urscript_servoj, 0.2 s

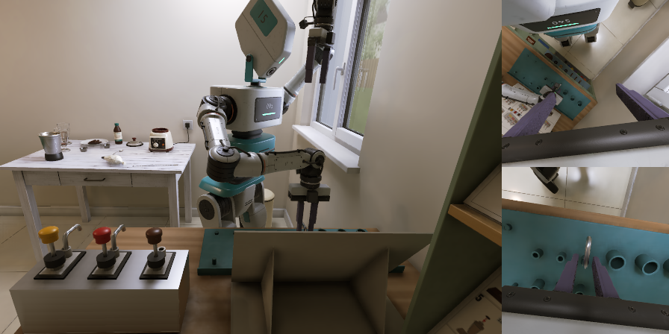R joints 64 41 -78 105 66 -92 112, 442 -186 49, 5 -6 -100, 76 65 0, 29. L joints 144 13 -88 74 -40 114 -107, 320 40 546, 0 0 -100, 0 100 0, 128. Torso joints 394. Base. Camera 720 -933 539, -54 78 -33, 81 59 5
servoj([1.1192, 0.7084, -1.3619, 1.8393, 1.1475, -1.6017, 1.9626]) # right
rq_move(196) # right
servoj([2.5141, 0.2272, -1.5432, 1.2849, -0.6924, 1.9966, -1.8667]) # left
rq_move(0) # left
set_torso([0.394])
set_base([0.000, 0.000, 0.0000])

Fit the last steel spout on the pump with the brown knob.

servoj([1.1196, 0.7090, -1.3616, 1.8366, 1.1478, -1.6007, 1.9596]) # right
rq_move(254) # right
set_base([0.000, 0.000, -0.0005])
